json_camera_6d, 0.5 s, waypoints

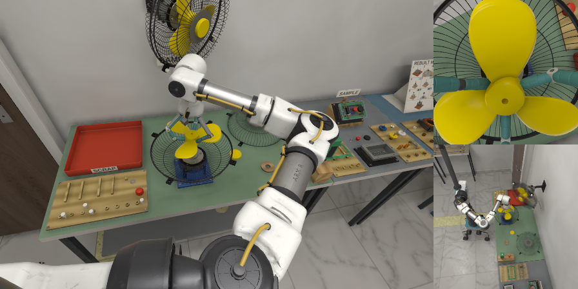R -95 -10 855, -7 68 73, -77 -50 40, 46, tips 0 -29 169, 25 14 170, -26 15 170. Base. Camera 1601, 6 -69 -72
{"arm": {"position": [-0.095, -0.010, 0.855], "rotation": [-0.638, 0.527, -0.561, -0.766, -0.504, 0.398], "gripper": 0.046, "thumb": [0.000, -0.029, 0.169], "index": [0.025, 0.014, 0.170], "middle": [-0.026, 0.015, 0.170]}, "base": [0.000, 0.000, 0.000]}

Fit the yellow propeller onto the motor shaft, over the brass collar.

{"arm": {"position": [-0.096, 0.006, 0.871], "rotation": [-0.638, 0.527, -0.561, -0.767, -0.504, 0.398], "gripper": 0.031, "thumb": [0.000, -0.018, 0.165], "index": [0.012, 0.007, 0.164], "middle": [-0.011, 0.007, 0.163]}, "base": [0.000, 0.000, 0.000]}
